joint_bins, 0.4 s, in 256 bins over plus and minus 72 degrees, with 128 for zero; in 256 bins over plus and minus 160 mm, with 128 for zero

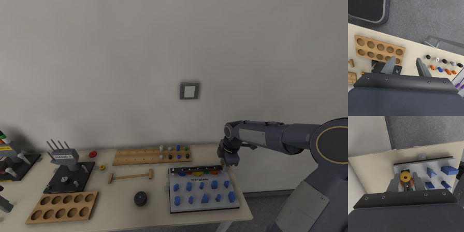R joints 4 20 -1 106 -25 54 -77, 428 -278 70, 0 0 -100, -100 7 0, 37. L joints 55 4 8 94 -15 68 -34, 286 534 152, 0 0 -100, -15 99 0, 57. Torso joints 410. Base. Camera 58 -8 658, 79 -8 -60, -9 -100 0

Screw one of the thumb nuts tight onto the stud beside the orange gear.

139 128 141 128 123 130 58 0 128 128 128 128 128 128 128 132 128 128 128 128
